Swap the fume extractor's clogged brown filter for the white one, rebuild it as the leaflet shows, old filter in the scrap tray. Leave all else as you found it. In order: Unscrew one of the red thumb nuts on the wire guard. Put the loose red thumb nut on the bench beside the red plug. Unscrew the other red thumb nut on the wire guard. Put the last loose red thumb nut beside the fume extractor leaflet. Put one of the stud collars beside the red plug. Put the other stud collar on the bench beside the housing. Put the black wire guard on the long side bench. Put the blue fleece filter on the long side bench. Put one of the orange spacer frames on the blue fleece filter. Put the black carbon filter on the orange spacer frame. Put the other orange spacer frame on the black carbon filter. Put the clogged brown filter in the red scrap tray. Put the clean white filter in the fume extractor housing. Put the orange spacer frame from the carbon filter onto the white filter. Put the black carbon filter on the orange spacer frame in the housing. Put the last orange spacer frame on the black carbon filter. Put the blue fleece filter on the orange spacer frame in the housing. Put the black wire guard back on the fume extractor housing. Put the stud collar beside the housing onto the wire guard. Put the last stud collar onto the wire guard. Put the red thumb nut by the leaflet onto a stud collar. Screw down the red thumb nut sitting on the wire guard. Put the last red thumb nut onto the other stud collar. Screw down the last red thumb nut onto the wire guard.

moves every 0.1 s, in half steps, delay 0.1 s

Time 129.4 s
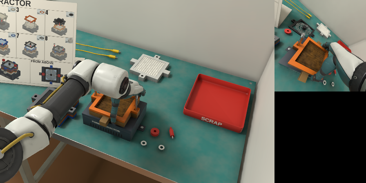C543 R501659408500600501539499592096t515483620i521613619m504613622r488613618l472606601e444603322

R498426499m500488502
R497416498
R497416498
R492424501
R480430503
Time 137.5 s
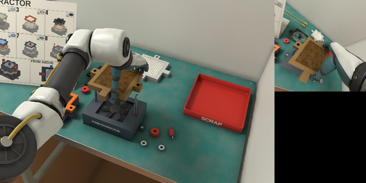C543 R503633408501600500541500591096t515484620i522613619m504613620r488613618l472608600e456588314

R584438516500536500500t499531504i499479506r500494502
R589434517500540500500
R584438513500540500500
R571448504500542500500
R556460491500542497500t498529504i500477507m501490502
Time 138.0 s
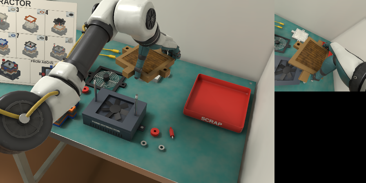C543 R523618412499600501567500574096t516485621i521615618m503614620r487614617l472608600e459589332

R536476477500542497500
R518488464500542497500
R496504450498542499500t497528503i500476506
R479518440498540499500
R464532430500540500500
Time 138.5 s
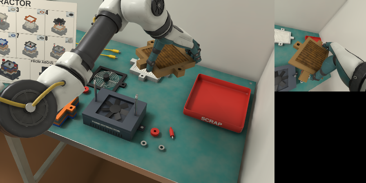C543 R532614406500600500589500546096t516485621i522615619m504614620r488614617l472608600e459589335

R453540422500542500500
R448542421500540500500
R449540427500538500500
R459530444499528502500
R472520463499520502500t496527503i500475506m500489502r500492503
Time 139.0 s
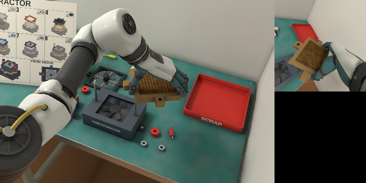C543 R522624387501600500599499513096t516485621i522615619m504614620r488614617l472608600e459581311

R486508485
R493502495
hold
hold
hold
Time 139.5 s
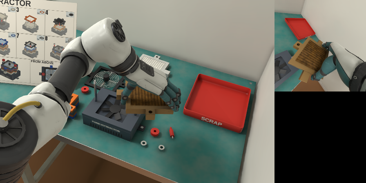C543 R518627382500600500600500504096t515485621i522614619m504614620r488614618l472608600e461573306

B500498502
B499495506
Rt497526503r501491503 B497490512
B496485518
B495479524
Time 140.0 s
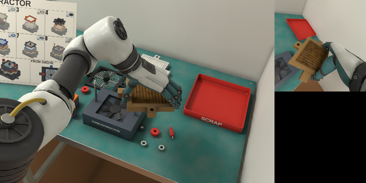C543 R519627385500600500600500507096t515485621i522614619m504614620r488614618l472608600e463573306

Rt497525503i499474507r500491503 B495475528
B494472533
B493468538
B492465542
B492461546
